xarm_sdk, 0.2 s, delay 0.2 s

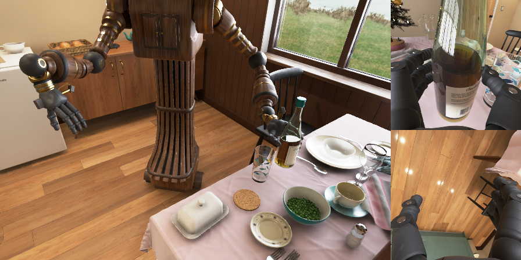R 711 -207 215, 4 27 -96, 26 93 27, 118, tips 0 -68 146, 23 67 147, 0 67 147, -23 67 147. L 535 635 138, 95 32 0, 32 -95 -1, 71, tips 0 48 145, 23 -41 146, 0 -41 146, -23 -41 147. Camera 1393 387 715, -83 -13 -55, -17 99 2
right.set_servo_cartesian([710.9, -207.0, 215.4, 164.4, -1.6, 164.9])
right.set_gripper_position(793)
right.move_thumb(0.0, -68.0, 146.3)
right.move_index(23.0, 67.4, 147.3)
right.move_middle(0.0, 67.4, 147.3)
right.move_ring(-23.0, 67.4, 147.3)
left.set_servo_cartesian([535.3, 635.1, 138.5, -111.2, -89.3, -50.1])
left.set_gripper_position(481)
left.move_thumb(0.0, 47.8, 144.8)
left.move_index(23.0, -41.2, 146.4)
left.move_middle(0.0, -41.2, 146.4)
left.move_ring(-23.0, -41.0, 146.6)

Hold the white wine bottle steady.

right.set_servo_cartesian([695.0, -169.3, 221.9, 146.6, -19.4, 147.0])
right.set_gripper_position(798)
right.move_thumb(0.0, -69.4, 145.2)
right.move_index(23.0, 68.3, 146.7)
right.move_middle(0.0, 68.3, 146.7)
right.move_ring(-23.0, 68.3, 146.7)
left.set_servo_cartesian([497.3, 534.9, 154.1, -144.9, -89.1, -24.1])
left.set_gripper_position(380)
left.move_thumb(0.0, 10.1, 136.8)
left.move_index(23.0, -20.3, 143.4)
left.move_middle(0.0, -20.2, 143.4)
left.move_ring(-23.0, -20.0, 143.5)
